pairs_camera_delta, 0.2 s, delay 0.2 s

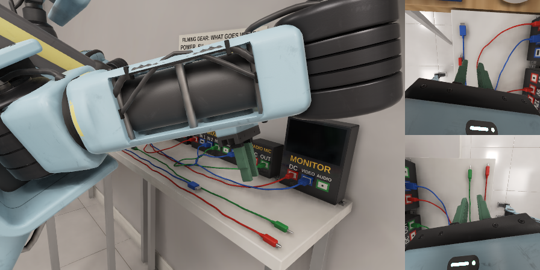R 100 81 532, 26 97 4, -55 18 -81, 22. L -360 -72 1031, -22 80 55, 88 -9 48, 23. Base. Camera 309, 5 -97 -25

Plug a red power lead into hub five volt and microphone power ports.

R: position x=+20 y=+53 z=-58 rotation rx=-0.6 ry=+12.5 rz=+3.2 | L: position x=-16 y=+43 z=-21 rotation rx=+0.4 ry=-12.9 rz=-3.4 | base forward=+0 left=+0 turn_left=+0.0
